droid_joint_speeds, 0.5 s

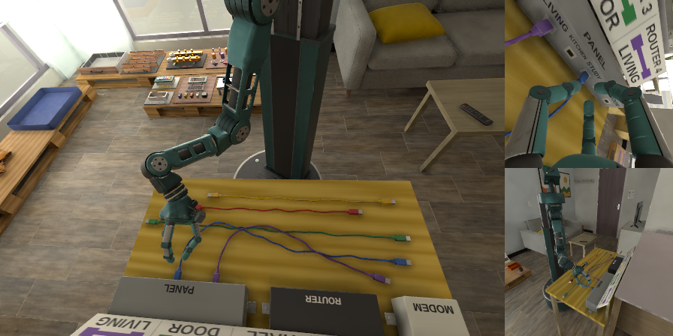R joints 11 17 94 48 -100 20, 599 56 71, 77 35 -53, 60 -68 43, 28, tips 0 -24 152, 16 9 151, -21 12 152. Torso joints 568. Base. Camera 574 367 684, -42 -39 -82, -57 82 -10

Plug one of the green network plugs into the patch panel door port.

[-0.20, -0.32, 0.62, -0.53, 0.44, 1.08, 0.79, 0.000, 0.000, 0.000, 0.003, 0.001, 0.001, 0.003, -0.001, 0.002, 0.000, 0.000, 0.000, 0.000]
